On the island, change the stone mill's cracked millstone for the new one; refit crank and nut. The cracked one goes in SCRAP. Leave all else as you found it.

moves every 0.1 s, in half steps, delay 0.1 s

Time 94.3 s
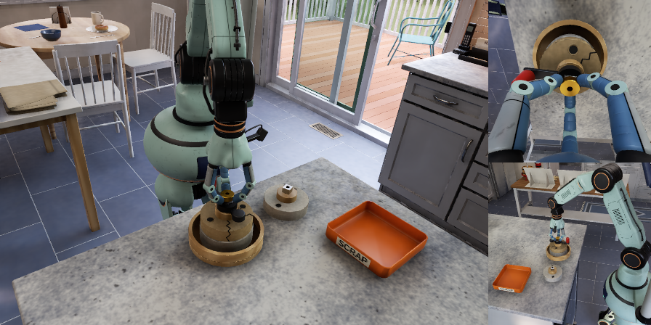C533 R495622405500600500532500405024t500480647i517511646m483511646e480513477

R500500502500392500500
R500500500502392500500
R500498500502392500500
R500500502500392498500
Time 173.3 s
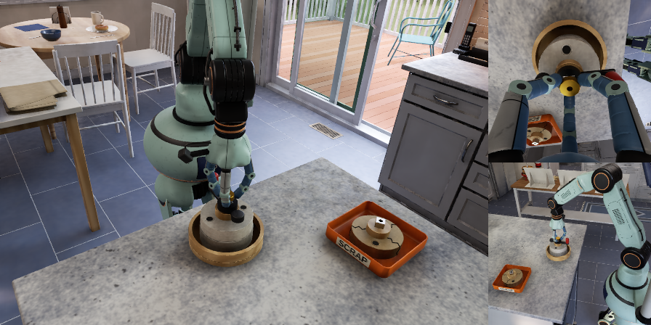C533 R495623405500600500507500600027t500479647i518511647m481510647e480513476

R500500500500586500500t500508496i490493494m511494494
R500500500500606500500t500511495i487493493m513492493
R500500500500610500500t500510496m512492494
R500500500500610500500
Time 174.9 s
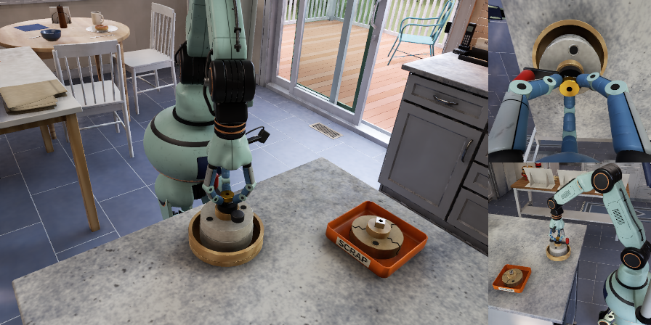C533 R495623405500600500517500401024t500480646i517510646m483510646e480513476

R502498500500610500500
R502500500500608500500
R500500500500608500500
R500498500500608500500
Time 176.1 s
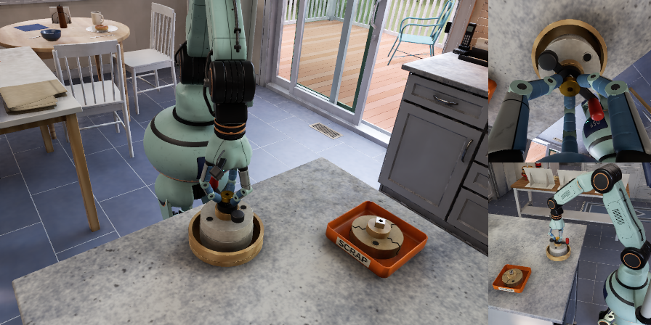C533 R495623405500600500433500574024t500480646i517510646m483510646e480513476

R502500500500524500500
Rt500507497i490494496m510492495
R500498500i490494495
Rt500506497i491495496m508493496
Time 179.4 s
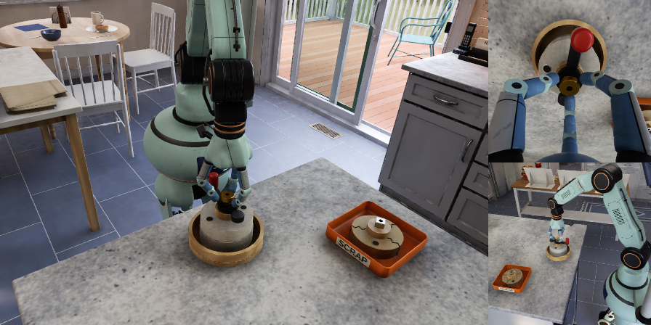C533 R495623405500600500595500530035t500474646i522513647m478513647e480513476

R500500500500394500500
R500500500500394500500
R500500500500400500500t500504500i496497500m505497500
R500500500500428500500
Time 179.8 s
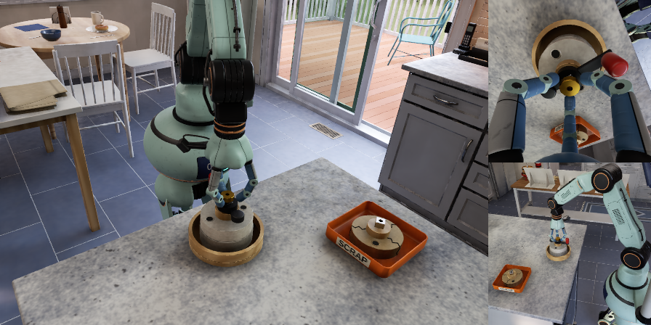C533 R495623405500600500544500590035t500474646i522513647m478513647e480513476

R500500500500458500500t500504500i496498500
R500500500500482500500t500504500i495498500m505497500
R500500500500502500500t500504501i499500500m501499500
R500500500500544500500t500502499i496498498m504498498
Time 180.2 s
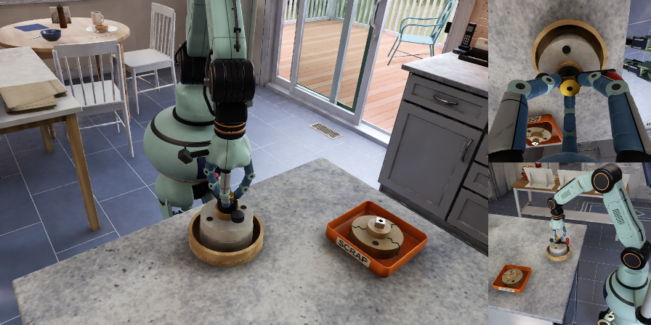C533 R495623405500600500508500600027t500478647i519511647m482511647e480513476

R500500500500586500500t500505497i492495495m509495495
R500502500500606500500t500509495i487492493m513492493
R500500500500608500500i487493494
R500500500500608500500
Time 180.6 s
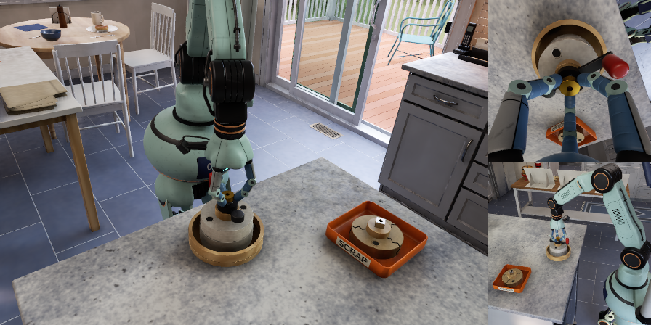C533 R495623405500600500557500582025t500479646i518510646m483510646e480513476

R500500500500608502500
R500498500500608502500
R500500500500610500500i487494494
R500500502500610500500
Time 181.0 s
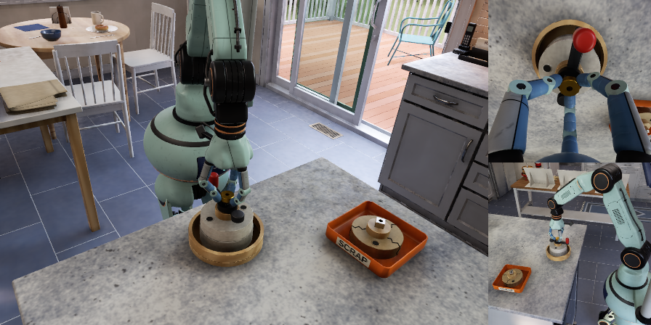C533 R495623405500600500599500514024t500479646i518509646m483510646e480513476

R500500502500608500500
R500500500500610500500
R500498500500610500500
R500500502500608500500
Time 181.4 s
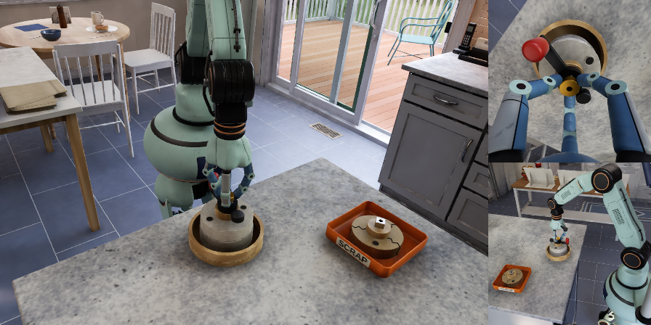C533 R495623405500600500578500437024t500479646i518510646m483510646e480513476

R502500500500608500500
R502498500500608500500
R502500500500610502500
R502500500500608502500
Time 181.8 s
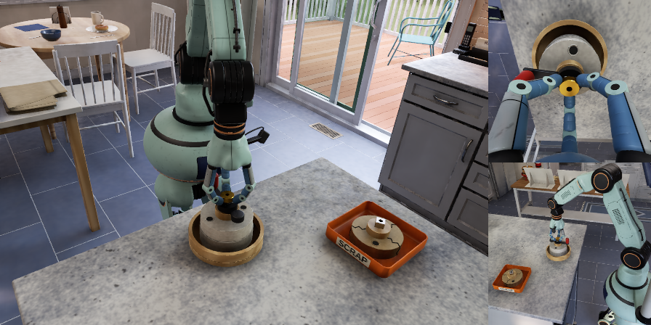C533 R495623405500600500506500400024t500480646i517510646m483510646e480513476

R502498500500608500500
R500500500498610500500
R500500500498610500500
R502498500500608500500
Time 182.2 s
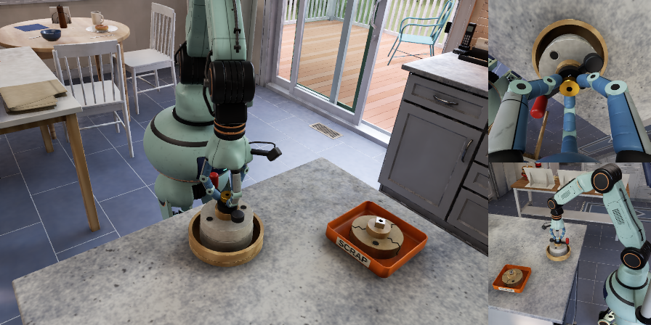C533 R495623405500600500431500428024t500480646i517510646m483510647e480513476

R502500500500608500500
R502500500500608500500
R502498500500610500500
R500500500500608502500i488494495m512491494
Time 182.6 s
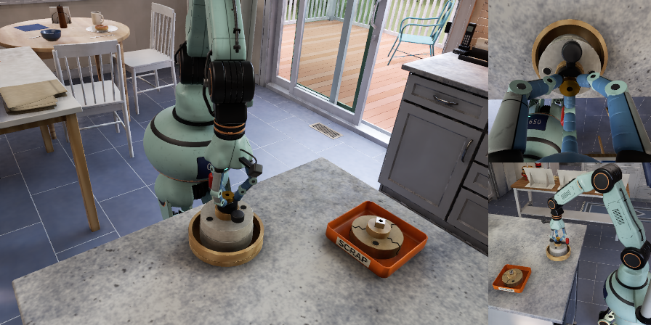C533 R495623405500600500400500501024t500480646i517510646m483510647e480513476

R500500500500608502500
R502500500500610500500
R500500500500600500500
R500500500500562500500
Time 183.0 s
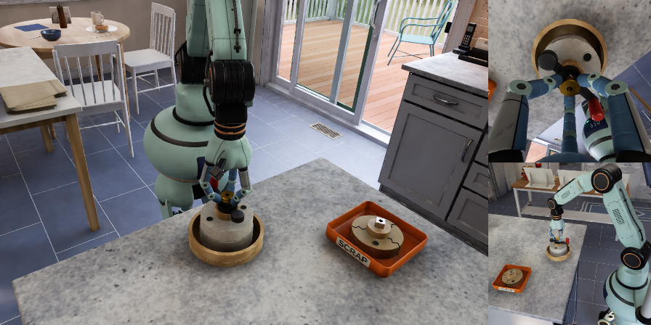C533 R495623405500600500433500574024t500480646i518510646m483510646e480513476

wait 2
R500500500500500500500
Rt500507497i491495496m509494496
Rt500502499i497498499m503498499
R500500500500498500500t500499500i501501500m499500500
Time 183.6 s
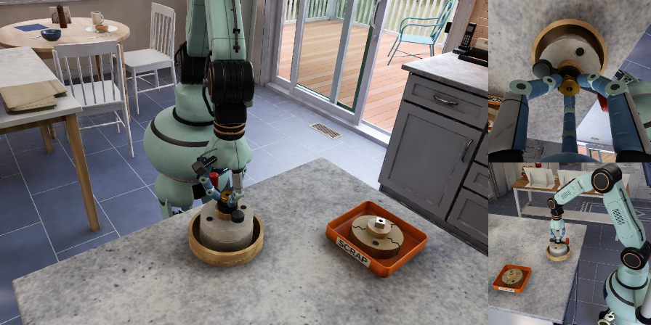C533 R495623405500600500456500590024t500480646i518510646m483510647e480513476

R500500500500496500500t500497500i503502500m497502500
R500500500500488500500t500496500i504502500m496502500
R500500500500452500500
R500500500500414500500i502501500m497502500
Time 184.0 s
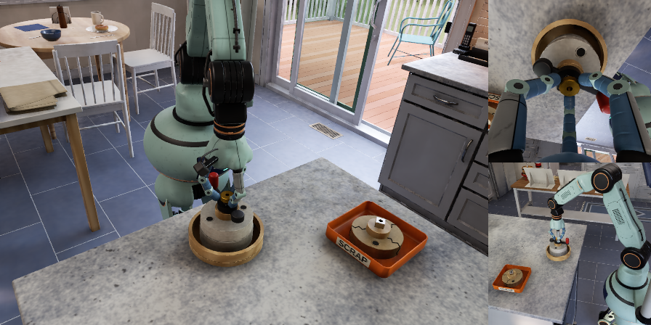C533 R495623405500600500448500585032t500476646i521512647m480511647e480513476

R500500500500396500500
R500500500500394500500
R500500500500392500500
R500500500500392498500t500499500
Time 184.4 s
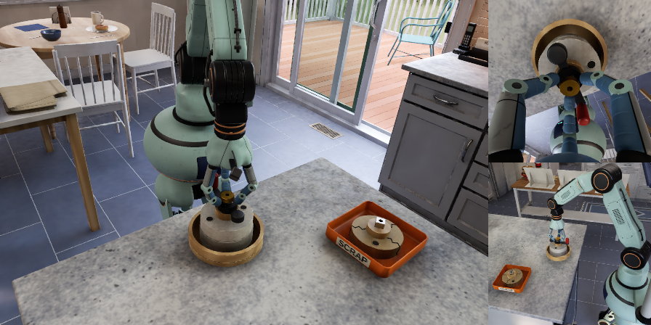C533 R495623405500600500403500525035t500475646i522513647m477513647e480513476

R500502500500392498500
R500502500500394500500
R500500500500392500500
R500500500500392500500
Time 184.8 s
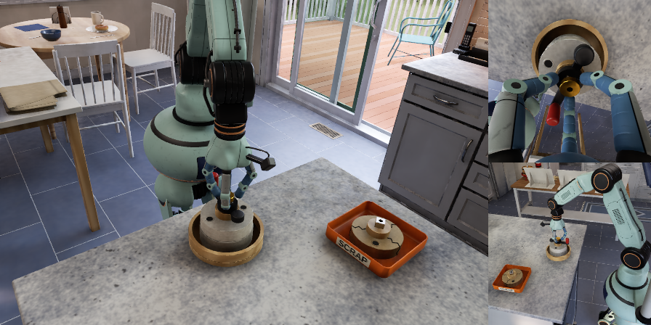C533 R495624405500600500416500446036t500474646i522513647m477513647e480513476

R500500500500394500500
R500500500502394500500
R500500500502394500500
R500500498500392498500
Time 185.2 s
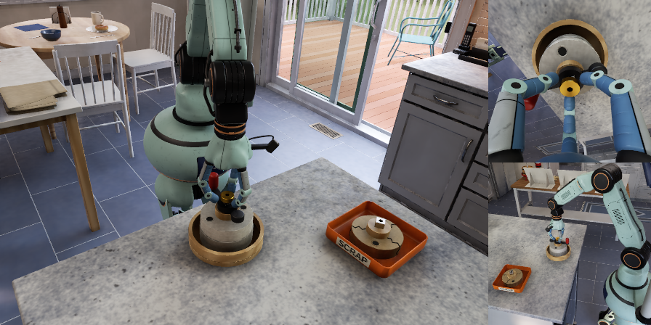C533 R495623405500600500482500402036t500474646i522513647m477513647e480513476

R500500500500392498500
R500500500500392500500
R500500500500392500500
R500500500500392500500
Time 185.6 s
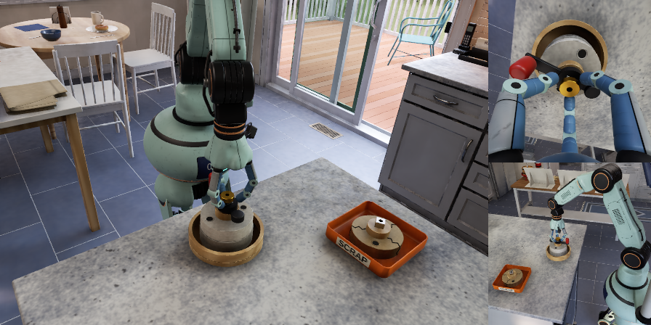C533 R495623405500600500559500419036t500474646i522513647m477513647e480513476

R500500500500392500500
R500500500500392500500
R500500500502394500500
R500500500502402500500
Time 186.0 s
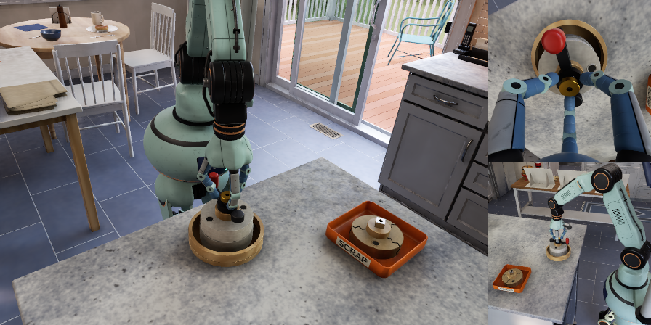C533 R495623405500600500599500489036t500474646i522513647m477513647e480513476

R500500500500438500500
hold
hold
R500500500500500500500t500504501i496498500m505497500
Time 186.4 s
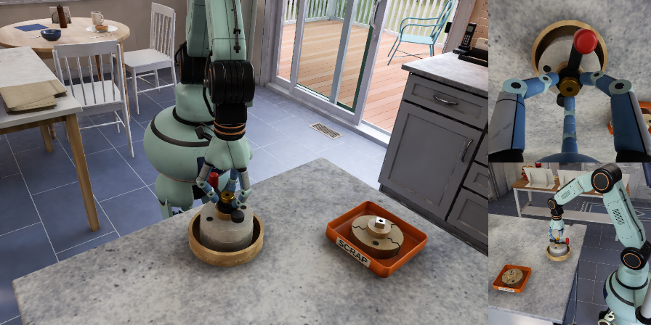C533 R495623405500600500597500526036t500474646i522513647m477513647e480513476

hold
Rt500505500i496498500m505497500
Rt500506500i495497500m505497500
Rt500502499i499499499m502499499
Rt500506497i492496496m509495495
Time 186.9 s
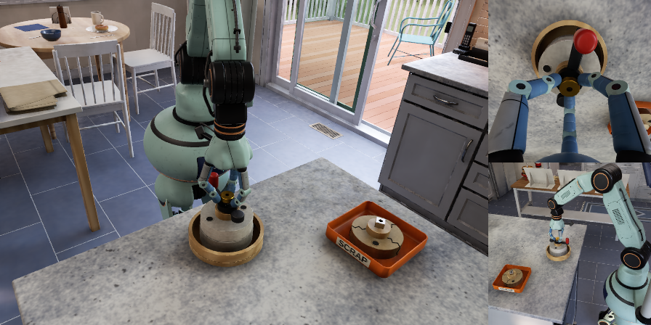C533 R495623405500600500597500526027t500478647i519511647m481511648e480513476

Rt500512494i485492492m516491491
Rt500516492i480489489m521488488
R500498500500506500500t500515493m520489489
R500498500500542500500m519489489
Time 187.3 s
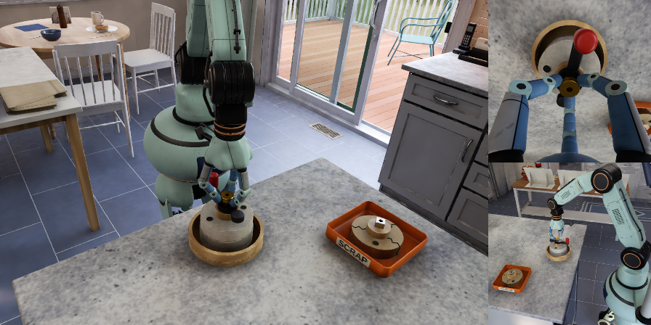C533 R495624405500600500597500525024t500480646i517510646m483510646e480513476

R500498500500580500500i482489490
R500498500500598500500t500513494i483491491m516489491
R500498500500600502500t500515494i481491490m518488490
R500498500500600502500
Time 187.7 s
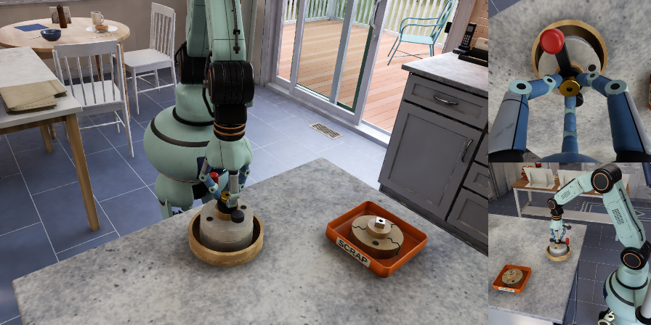C533 R495624405500600500597500476024t500480646i518509646m484511646e480513476

R500498500498600500500
R500498502498600500500t500515493i480492490
R502498502500602500500
R502500500500602500500
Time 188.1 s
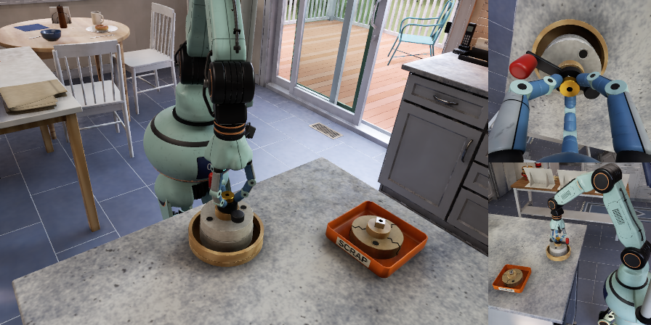C533 R495624405500600500545500411024t500480646i518509646m483511647e480513476

R500500500500596500500t500514493m518487489
R500498500500576500500
R500498500500558500500
R500498500500546500500t500512495i483493492m515488491
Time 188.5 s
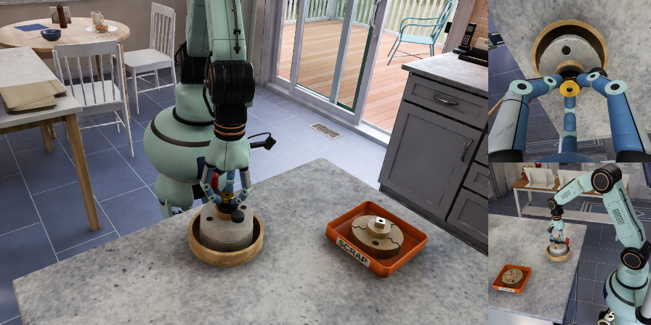C533 R495624405500600500483500402024t500480646i517510646m483510647e480513476

R502498500500544500500t500510496i486495494m512490493
R502498500500544500500
R500500500500544500500t500511495i484495492m514488491
R500500500500544500500t500513494i482494491m516486490
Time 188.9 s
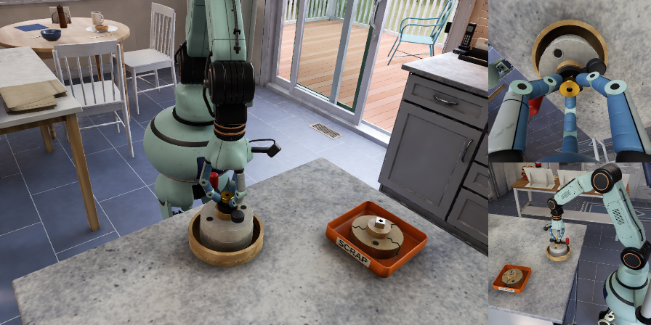C533 R495624405500600500451500413024t500480646i518509646m483512647e480513476

R500498500500544500500t500514494i479494490m517484489
R500498500500544500500t500514493i479495490m516483489
R500498500500546502500i479496490m515482489
R500498500500546502500i478497490
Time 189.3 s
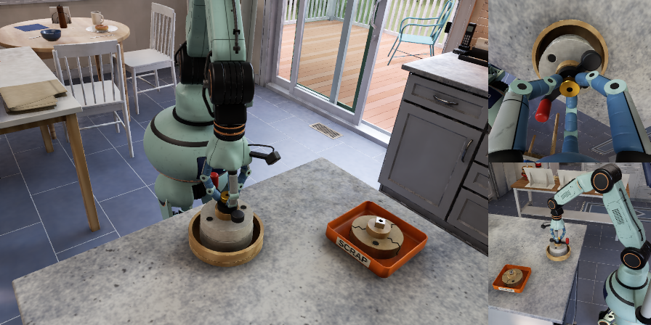C533 R495624405500600500425500434023t500480646i518507646m485513646e480513476

R500500500498546500500
R500500500498546500500i477498490m514481489
R500498500500542500500
R500500502502526500500i478500491m513478489
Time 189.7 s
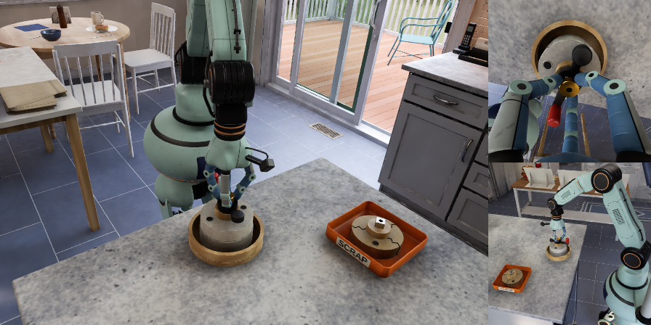C533 R495624404500600500407500462023t500480646i517506646m485514646e480513476

hold
Ri478503491m512476489
R499500504500502500500m512475488
hold
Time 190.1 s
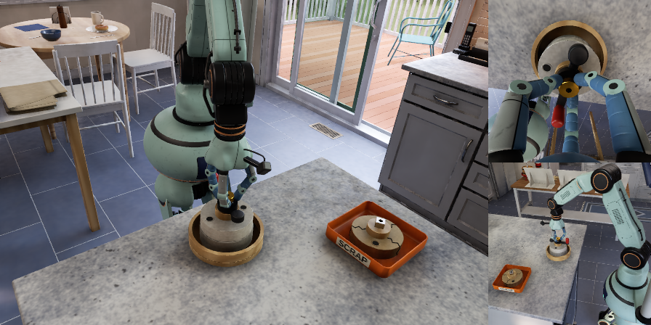C533 R495624404500600500405500469023t500480646i517506646m485514646e480513476

Ri478504491
Rt500511495i487496494m512484491
Rt500504499i498495499m503494498
Rt500499500i507497502m499502501
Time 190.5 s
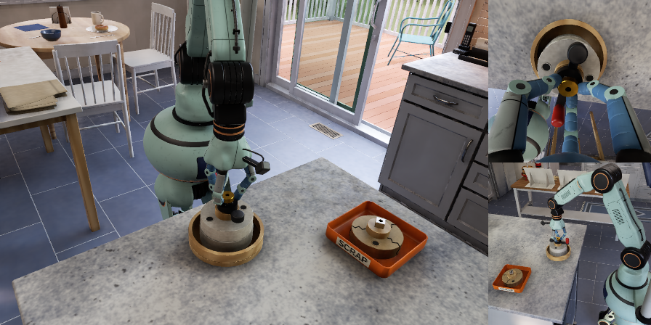C533 R494624405500600500405500470023t500479646i507517644m486513646e480513476

R504500503t500498500i508498502m496502501
Rt500496499i508500501m495503500
Rt500492500i511501501m490502500
Rt500495500i512501500m491501499
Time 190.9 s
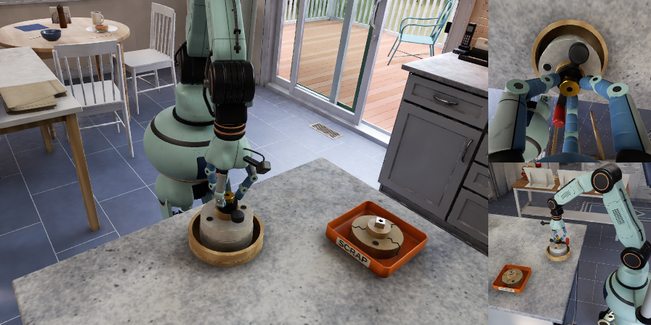C533 R495624405500600500405500470032t500475646i516516646m482516647e480513476

Ri509498500m494499500
Ri504498500
hold
hold
R500476500
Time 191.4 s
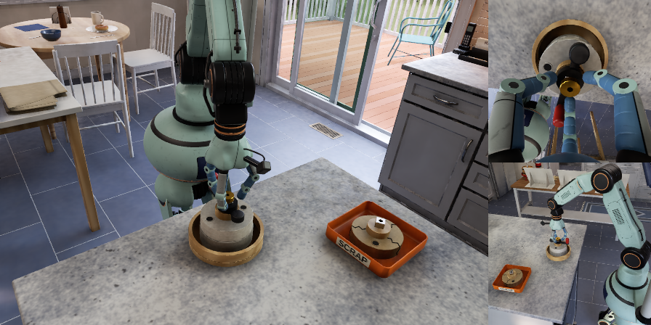C533 R495624405500600500405500470043t500471646i526515646m475515647e480513476

R500452500
R498438508494500499500
R497432516488500498500t500493500i505503500m495503500
R492420531478500496500t500481500i516509500m484509500
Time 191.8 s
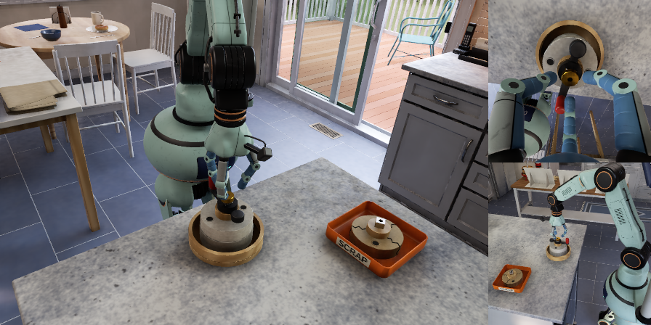C533 R495615405500600498405500470043t500471646i526515646m475515647e479510481

R489412545469500494500
R490406551465500491500
R490410549465500491500i505503500
R492426539471500494500
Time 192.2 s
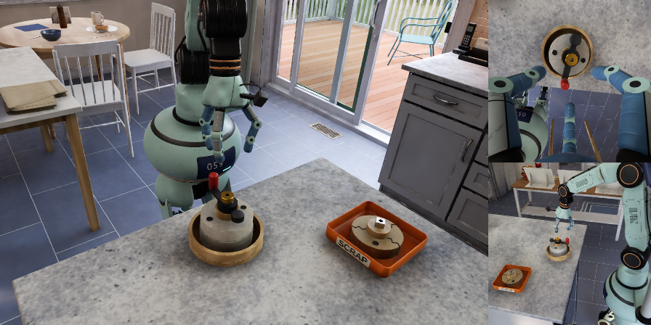C533 R493596413506597477405498470076t500453646i540523646m461523647e474500506

R494444529478500496500
R497470514
R500490502
R500500498
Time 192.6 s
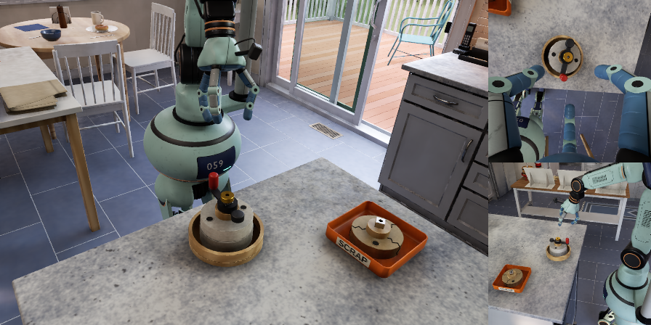C533 R491583420509591461404497471079t500452646i541524647m459524647e470498525

hold
hold
hold
hold
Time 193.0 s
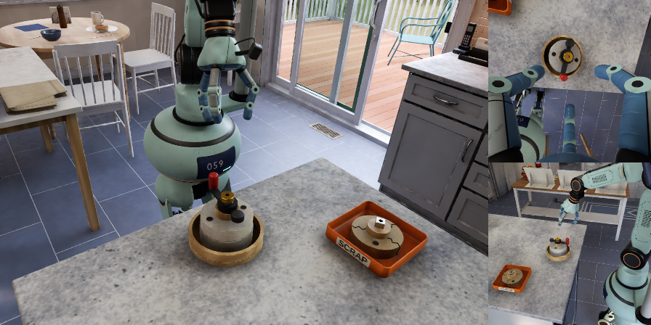C533 R491583420509592461404497471079t500452646i541524647m459524647e470498525

hold
hold
hold
hold
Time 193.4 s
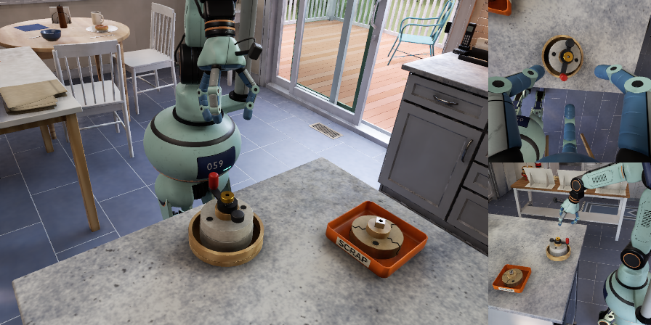C533 R491583420509592461404497471079t500452646i541524647m459524647e470498525

hold
hold
hold
hold
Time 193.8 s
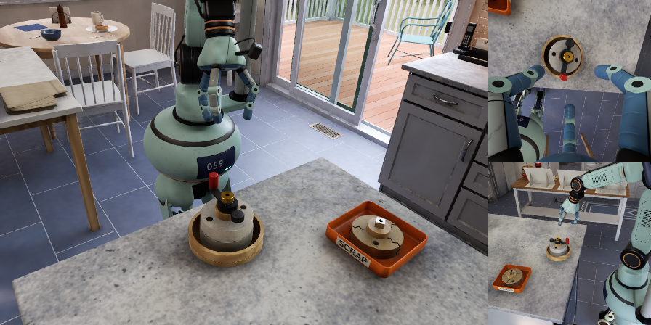C533 R491583420509592461404497471079t500452646i541524647m459524647e470498525

done
